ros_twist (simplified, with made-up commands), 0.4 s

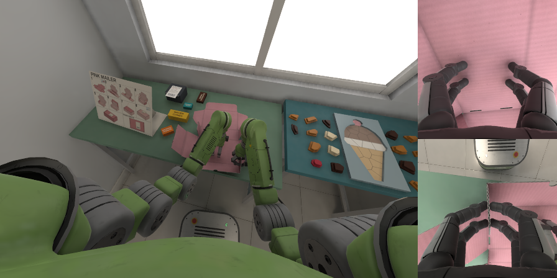R 408 -126 869, -9 0 -100, 0 100 0, 0, tips 19 -4 143, 18 11 138, -18 9 142, -18 -4 140. L 504 -3 817, 0 0 -100, 99 -17 0, 72, tips 19 45 147, 18 -44 146, -18 -45 146, -18 45 146. Base. Head 6 58. Camera 94 7 1560, 53 6 -85, 11 -99 0

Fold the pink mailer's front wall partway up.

right_twist: {linear: {x: 0.031, y: -0.001, z: -0.001}, angular: {x: 0.01, y: 0.45, z: 0.01}}
right_gripper: {position: 0.000}
right_thumb: {thumb_x: 0.000, thumb_y: 0.000, thumb_z: 0.000}
right_index: {index_x: 0.000, index_y: 0.000, index_z: 0.000}
right_middle: {middle_x: 0.000, middle_y: 0.000, middle_z: 0.000}
right_ring: {ring_x: 0.000, ring_y: 0.006, ring_z: -0.003}
left_twist: {linear: {x: 0.001, y: 0.000, z: -0.001}, angular: {x: 0.00, y: 0.00, z: 0.00}}
left_gripper: {position: 0.058}
left_thumb: {thumb_x: 0.000, thumb_y: 0.000, thumb_z: 0.000}
left_index: {index_x: 0.000, index_y: -0.001, index_z: 0.002}
left_middle: {middle_x: 0.000, middle_y: 0.004, middle_z: 0.002}
left_ring: {ring_x: 0.000, ring_y: -0.003, ring_z: 0.002}
cmd_vel: {linear: {x: 0.000, y: 0.000}, angular: {z: 0.000}}
head: {pan: 0.00, tilt: 0.00}
